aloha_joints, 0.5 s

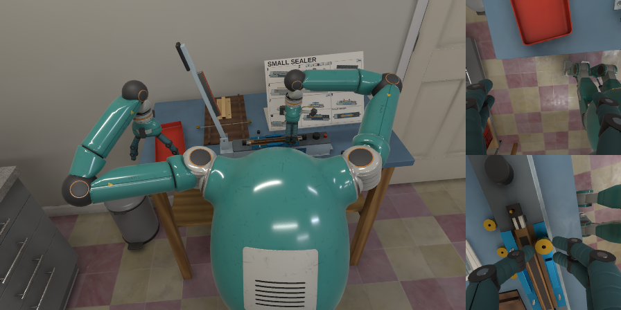R joints 128 57 -66 122 112 -95 -79, 368 -59 98, -1 1 -100, -100 7 1, 23, tips 0 -20 145, 12 20 147, -12 20 146. L joints 127 147 -56 137 -45 115 -60, 183 404 174, 0 0 -100, 0 -100 0, 126, tips 0 75 145, 12 -74 147, -12 -74 147. Torso joints 357. Base. Camera -554 28 826, 74 11 -66, 8 -99 -8
[2.223, 2.558, -0.969, 2.391, -0.791, 2.010, -1.048, 1.00, 0.000, 0.075, 0.145, 0.012, -0.074, 0.147, -0.012, -0.074, 0.147, 2.231, 0.987, -1.160, 2.132, 1.961, -1.651, -1.384, 0.18, 0.000, -0.020, 0.145, 0.012, 0.020, 0.147, -0.012, 0.020, 0.146, 0.357, 0.000, 0.000, 0.000]

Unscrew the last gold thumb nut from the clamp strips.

[2.223, 2.559, -0.972, 2.392, -0.793, 2.009, -1.049, 1.00, 0.000, 0.075, 0.145, 0.012, -0.074, 0.147, -0.012, -0.074, 0.147, 2.339, 1.026, -1.292, 2.143, 2.000, -1.555, -0.235, 0.14, 0.000, -0.018, 0.146, 0.012, 0.017, 0.147, -0.012, 0.017, 0.145, 0.357, 0.000, 0.000, 0.000]
